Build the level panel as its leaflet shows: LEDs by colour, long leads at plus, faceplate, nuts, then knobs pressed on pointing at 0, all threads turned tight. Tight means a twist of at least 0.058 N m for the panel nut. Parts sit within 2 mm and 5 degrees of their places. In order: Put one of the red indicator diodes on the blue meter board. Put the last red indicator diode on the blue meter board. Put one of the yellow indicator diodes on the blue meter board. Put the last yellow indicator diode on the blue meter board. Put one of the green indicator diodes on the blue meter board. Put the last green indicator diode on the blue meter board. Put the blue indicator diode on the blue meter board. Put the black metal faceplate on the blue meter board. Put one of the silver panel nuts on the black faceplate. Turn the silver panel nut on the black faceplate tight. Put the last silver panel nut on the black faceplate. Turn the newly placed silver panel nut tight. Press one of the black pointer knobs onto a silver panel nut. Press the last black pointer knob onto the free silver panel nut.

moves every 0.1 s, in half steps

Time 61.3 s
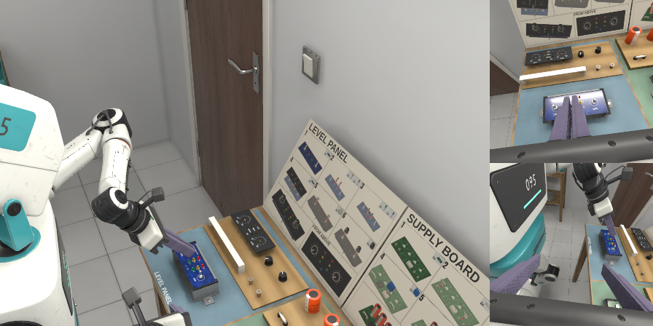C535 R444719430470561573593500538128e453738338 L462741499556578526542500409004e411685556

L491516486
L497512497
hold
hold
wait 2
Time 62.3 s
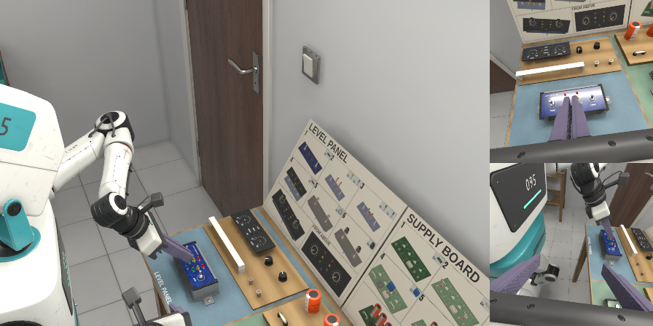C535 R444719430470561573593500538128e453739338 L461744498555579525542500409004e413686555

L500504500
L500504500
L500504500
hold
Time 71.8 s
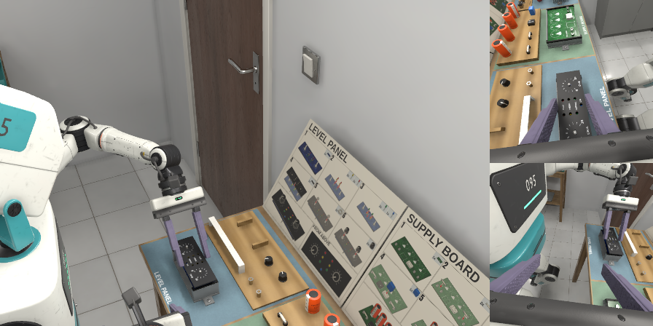C535 R444719430470561573593500538128e453739339 L465747497526579444409500458057e382699572

L500510500
L500510500
L500508500
L498504501
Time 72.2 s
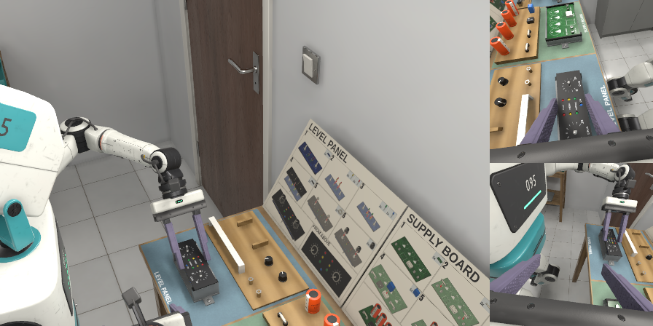C535 R444719430470561573593500538128e453739339 L465749497526579444409500458057e382700572

L498502501
hold
L500502500
L500502500501500502513
hold
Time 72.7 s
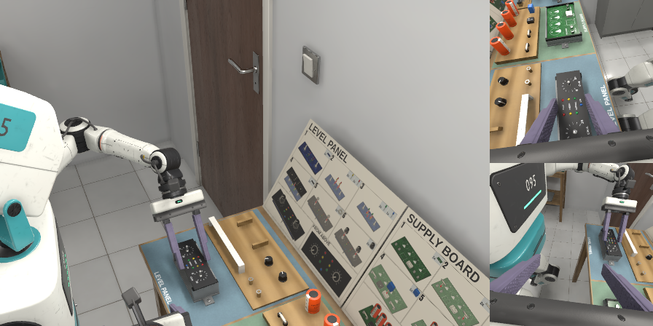C535 R444719430470561573593500538128e453739339 L464749497526579444409500458057e382700572

hold
hold
hold
hold
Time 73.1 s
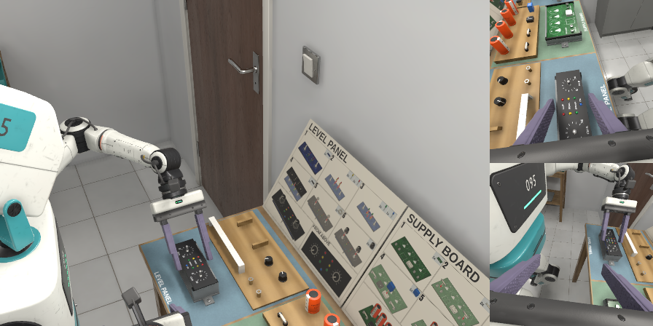C535 R444719430470561573593500538128e453739339 L464750497526579444409500458070e382700572

L500498500
L500486500
L504472499500496500460
L525466495508476504460
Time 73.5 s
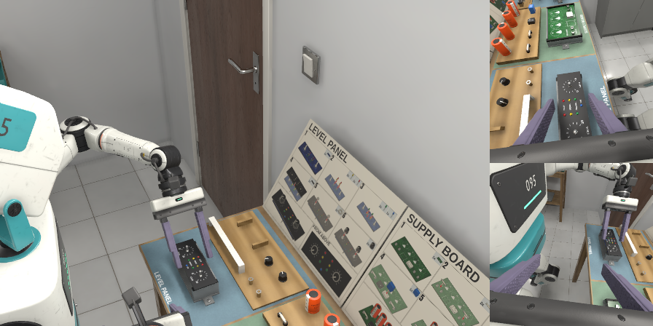C535 R444719430470561573593500538128e453739339 L465747497526579445410500457070e382699572

L546472490517454512460e556454482
L562486487521436519500e583442468
L571502488524424522460
L574510488521412529479
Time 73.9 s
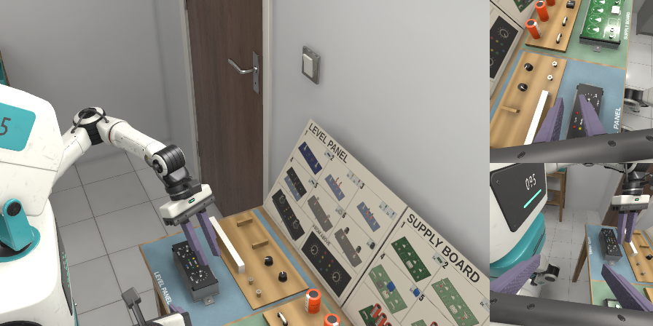C535 R444719430470561573593500538128e453739339 L477744495534590471437499422030e399688565

L578510487519402536500
L575514487513404538500
L568520488505414535500
L556530490500422531500
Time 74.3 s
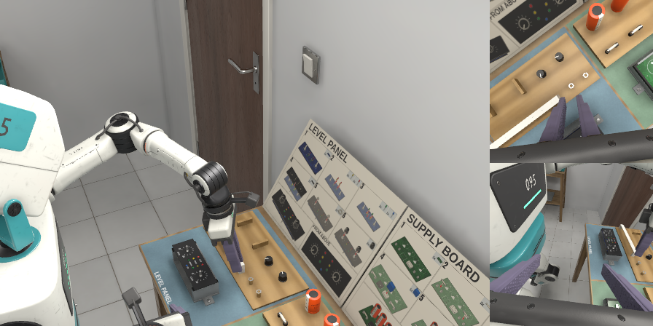C535 R444719430470562573593500538128e453739339 L493747492517599499501499400022e425681542

L540546492496430527500
L523552494494444521500
L509540498496468511500
L503522500498488504500
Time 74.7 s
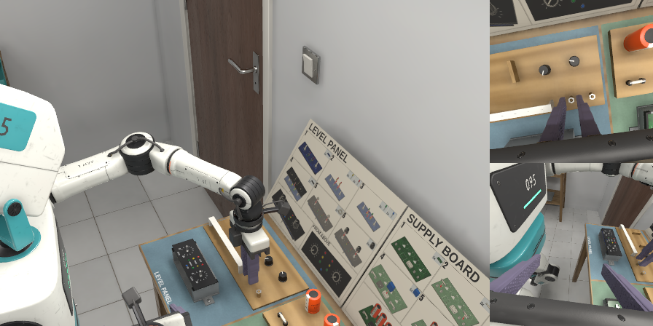C535 R444719430470562573593500538128e453739339 L499756491500600500541500409022e434687528

L500510500
hold
hold
hold
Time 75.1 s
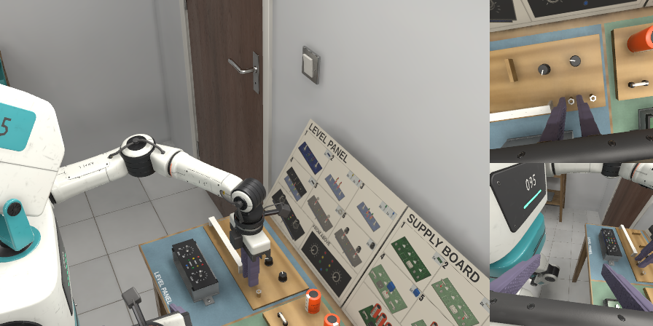C535 R444719430470561573593500538128e453739339 L499757491500600500542500409022e434687528

L501500502500500500478
hold
L500500500
hold
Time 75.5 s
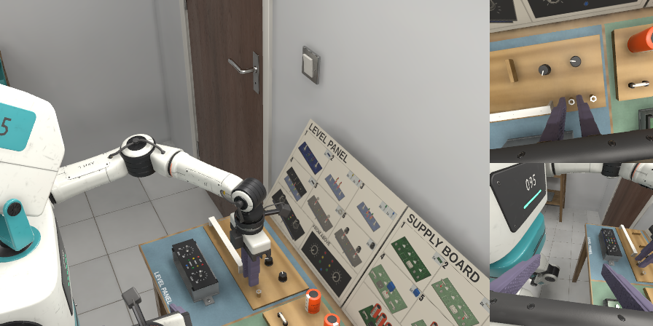C535 R444719430470561573593500538128e453739339 L499757491500600500542500409016e434687528

hold
hold
L500494500500498500500
L500482500500496500500
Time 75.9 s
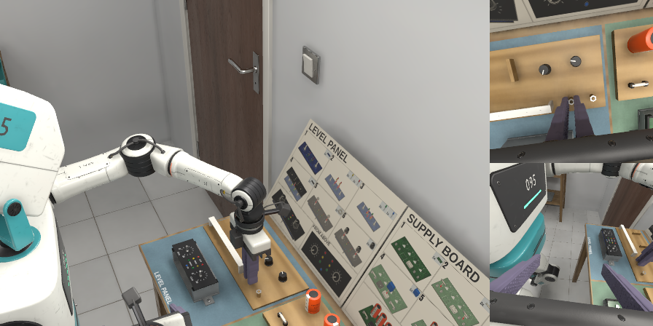C535 R444719430470561573593500538128e453739339 L499757491500600500543500409011e434687528

L496466501500486500500
L484444506500466500500
L464438517500446500500
L437454531500428500500e456458560
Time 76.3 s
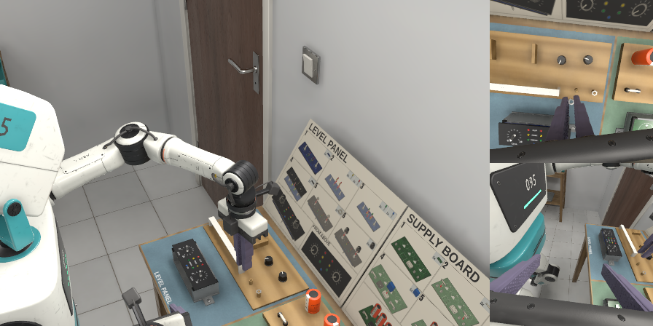C535 R444719430470561573593500538128e453739339 L495746493501600500563499422011e431681532

L417478541498414501500
L406492544498408501500
L405498545500408503500
L405500545498412504500
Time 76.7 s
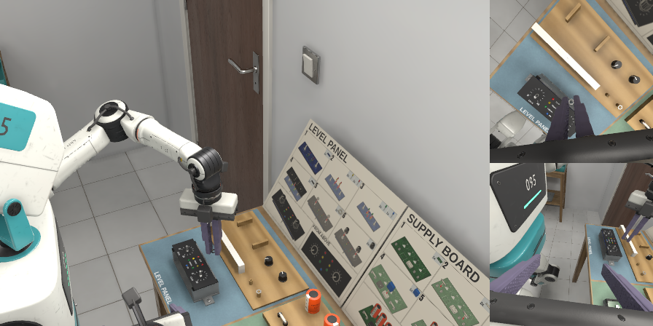C535 R444719430470561573593500538128e453739339 L474743503502600500599498486011e416675549

L410502541498422504500
L423504535500440503500
L444506526500460503500
L469510516500480503500
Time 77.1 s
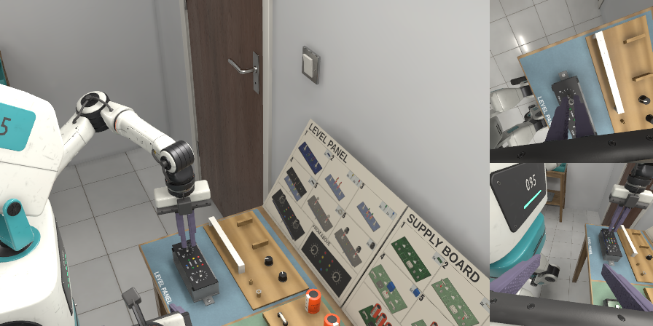C535 R444719430470561573593500538128e453739339 L459744510501600499597499526011e403674559

L488510507
L497506503501498502500
hold
hold
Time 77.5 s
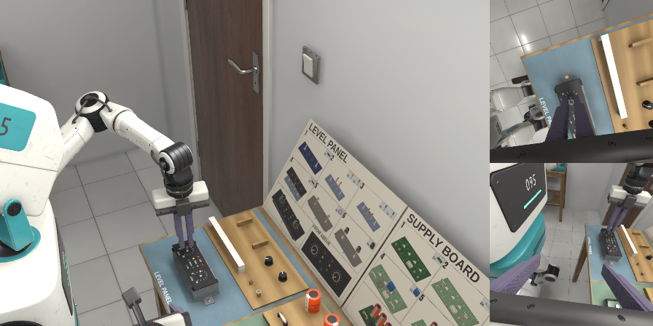C535 R444719430470561573593500538128e453739339 L458745510500600500596500527011e402675560

L502504499
L502506499
L500508500
L500510500
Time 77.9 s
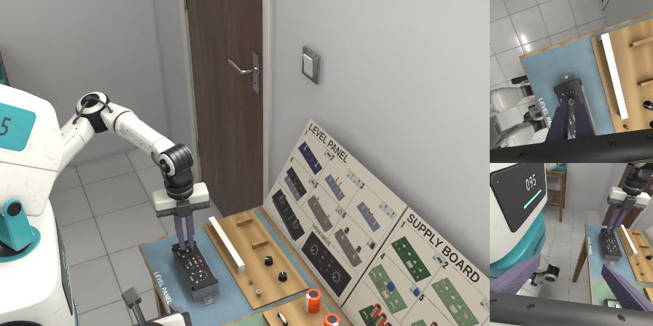C535 R444719430470561573593500538128e453739339 L458746510500600500596500527011e402675560

L500512500e500500500
L500514500e502500499
L500512500e502500499
L500510500
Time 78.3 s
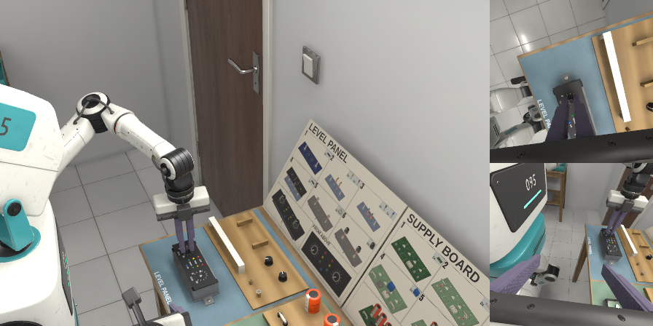C535 R444719430470561573593500538128e453739339 L458749510500600500596500527011e402675560

hold
L500504500500508500500
L500502500500548500500
L500502500500592500500
